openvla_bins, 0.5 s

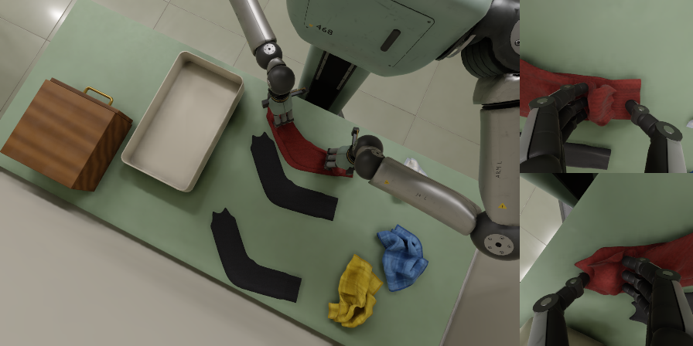R 64 -215 1022, 3 17 98, 36 92 -17, 48, tips 0 -35 145, 23 31 146, 0 31 147, -23 31 146. L 280 -31 996, -3 14 99, 97 23 0, 55, tips 0 38 145, 23 -35 147, 0 -35 147, -23 -35 147. Base. Camera 1783, 0 -14 -99

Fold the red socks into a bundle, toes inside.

130 133 127 128 128 128 60 128 135 127 128 122 128 128 122 128 128 124 128 128 128 128 128 128 128 117 128 128 128 128 127 128 128 128 128 128 127 128 128 128 128
